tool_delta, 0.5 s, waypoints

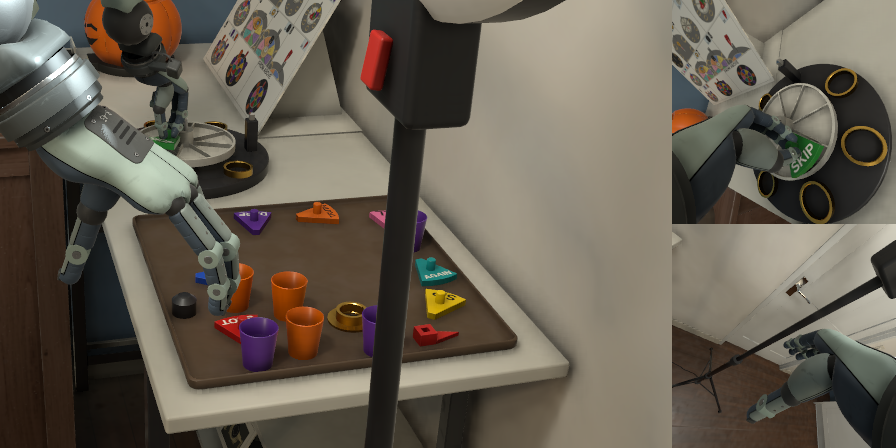R -99 350 620, 0 100 0, 100 0 -9, 81, tips 13 -10 103, 18 89 104, 3 90 105, -11 90 102. L -219 634 1578, -6 99 -12, -47 -13 -87, 4, tips 13 -32 104, 20 -49 105, 5 -48 105, -9 -36 47. Base. Camera 707, 3 44 90, 100 -6 0

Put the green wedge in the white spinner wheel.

R500500500500500500500 L498494511502498506496t501488496i499507498m500506497r500500500 B500500500
